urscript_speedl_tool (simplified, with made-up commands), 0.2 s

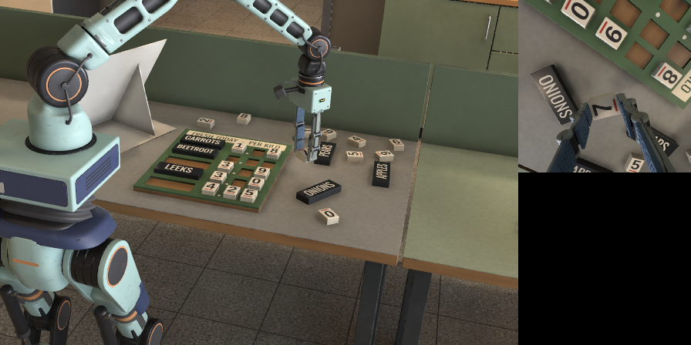R 163 762 1674, 2 100 4, -56 -2 83, 43. Base. Camera 850, 3 45 89, 100 -6 0

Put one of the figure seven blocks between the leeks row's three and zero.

speedl(in_tool([0.079, 0.016, -0.019, -0.09, -0.02, -1.21]), a=5)
rq_move(194)
set_base([0.000, 0.000, 0.00])
